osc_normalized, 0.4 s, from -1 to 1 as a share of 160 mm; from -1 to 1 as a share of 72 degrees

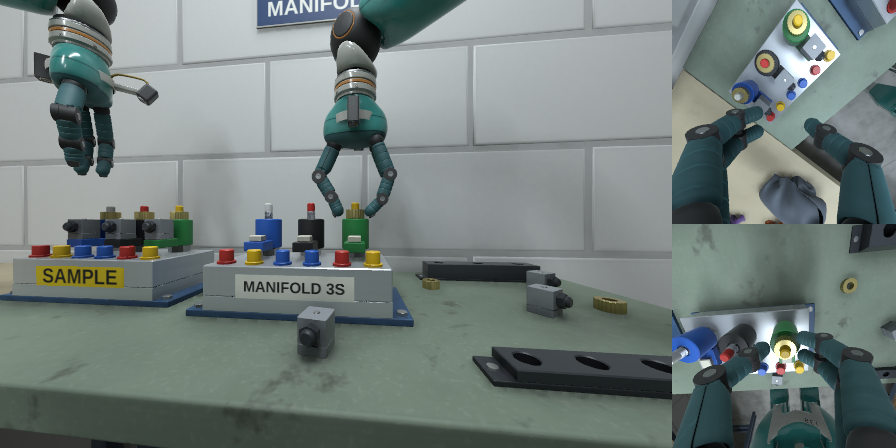R 505 16 130, 0 1 -100, -3 -100 -1, 29, tips 0 -24 145, 12 22 146, -12 23 147. L 463 397 194, 1 0 -100, -77 -63 -1, 45, tips 0 31 145, 12 -31 147, -12 -31 146. Base. Head 6 0. Camera 183 9 104, 99 10 0, 10 -99 0

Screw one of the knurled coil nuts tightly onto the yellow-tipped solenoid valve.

[-0.011, 0.002, -0.003, 0.001, -0.001, 0.381, 0.51, 0.000, 0.000, 0.000, 0.000, 0.000, 0.000, 0.000, 0.000, 0.000, 0.000, 0.000, 0.000, 0.000, 0.000, 0.000, 0.28, 0.000, 0.000, 0.000, 0.000, 0.000, 0.000, 0.000, 0.000, 0.000, 0.000, 0.000, 0.000, 0.000, 0.000]
